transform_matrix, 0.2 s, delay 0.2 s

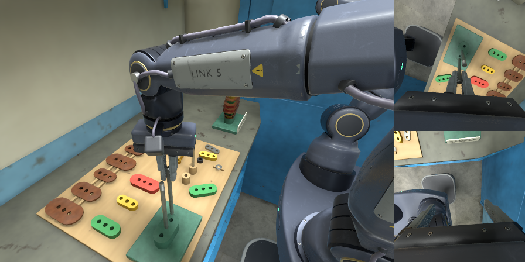R 199 -320 289, 0 0 -100, 0 -100 0, 110. L 431 241 211, 0 0 -100, 94 33 0, 9. Base. Camera 250 502 534, 34 -76 -56, -91 -42 2
right matrix: 1.000 -0.001 -0.002 0.199 -0.001 -1.000 0.001 -0.320 -0.002 -0.001 -1.000 0.289; gripper: 0.110
left matrix: -0.329 0.944 -0.004 0.431 0.944 0.329 -0.004 0.241 -0.002 -0.005 -1.000 0.211; gripper: 0.009
base: 0.000 0.000 0.000

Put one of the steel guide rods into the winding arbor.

right matrix: 1.000 -0.001 -0.001 0.199 -0.001 -1.000 0.000 -0.320 -0.001 0.000 -1.000 0.289
left matrix: -0.330 0.944 -0.005 0.429 0.944 0.330 0.000 0.249 0.002 -0.004 -1.000 0.205; gripper: 0.000
